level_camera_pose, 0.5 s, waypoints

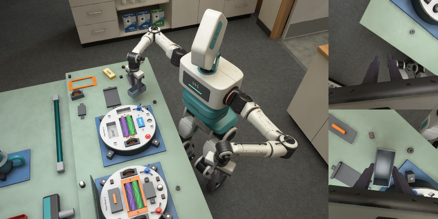R -196 1325 1299, 0 100 0, 71 0 -71, 55. L 237 1232 599, 0 100 0, -86 0 52, 25. Base. Camera 1440, -1 77 64, 100 1 0
R451831575500600500571500429055 L559808400500600500414500552025 B500500500

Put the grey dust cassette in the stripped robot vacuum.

R442820553500600500588500452049
